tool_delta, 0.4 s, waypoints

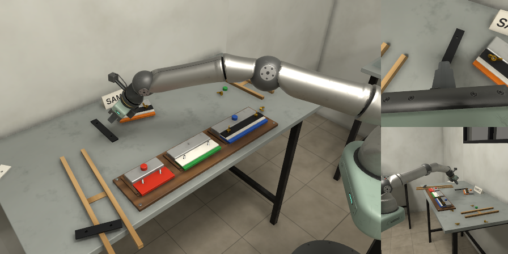R -272 687 942, -60 77 24, 36 -1 93, 0. Camera 768, 0 61 79, 100 0 0

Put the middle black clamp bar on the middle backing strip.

R504497525510511490501
